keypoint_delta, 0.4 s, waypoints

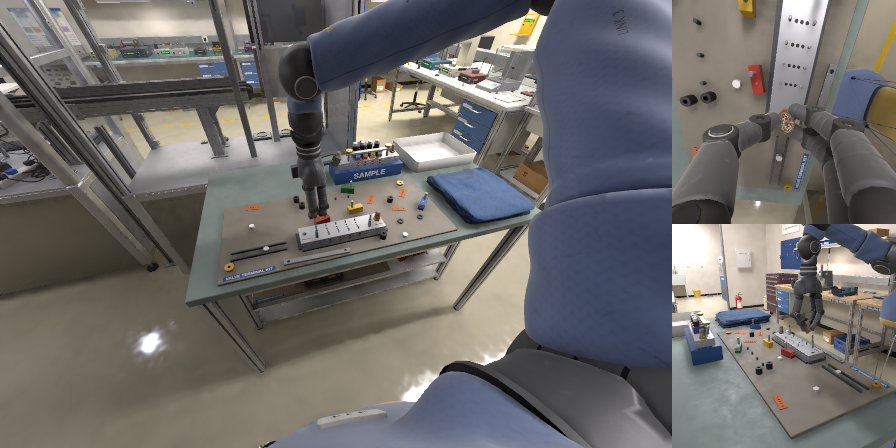R -67 449 529, 0 100 0, 37 0 -93, 7, tips 0 -15 176, 15 15 178, -15 15 178. Base. Head -19 44. Camera 586, 0 70 72, 100 0 0

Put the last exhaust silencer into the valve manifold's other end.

R472523493501499492495499506t500507497i500494498m500493497 B500500500
